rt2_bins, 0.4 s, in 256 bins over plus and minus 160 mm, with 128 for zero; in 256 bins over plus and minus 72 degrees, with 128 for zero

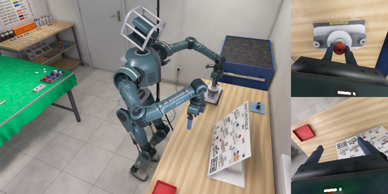R 487 -252 312, 0 0 -100, 0 100 0, 110. L 444 416 127, -1 0 -100, 24 97 0, 34. Base. Camera 669 -993 1037, -42 67 -61, 86 51 -3

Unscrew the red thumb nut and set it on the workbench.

0 128 128 128 128 128 128 0 128 128 128 128 127 218 200 128 128 128
